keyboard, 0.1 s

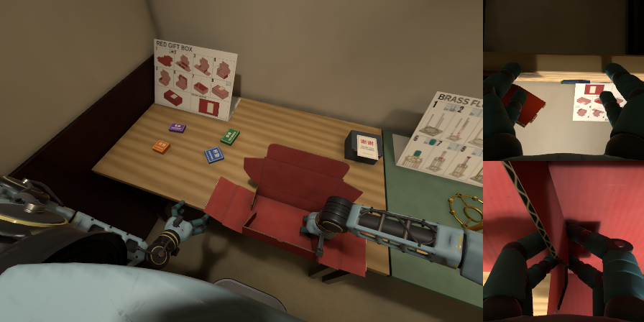R 241 694 210, 5 99 12, -95 0 32, 0, tips 20 -5 129, 19 9 129, -19 4 128, -19 -11 130. L -165 695 274, 30 54 79, -94 1 34, 91, tips 19 53 131, 19 -54 131, -19 -53 131, -19 54 131. Base. Head 20 54. Camera 1473, 0 81 58, 100 0 0

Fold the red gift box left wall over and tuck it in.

L> d11 r12 w1 k3 e1 l1 x20 thumb 0 -2 -4 index 0 2 -3 middle 0 3 -5 ring 0 -3 -3
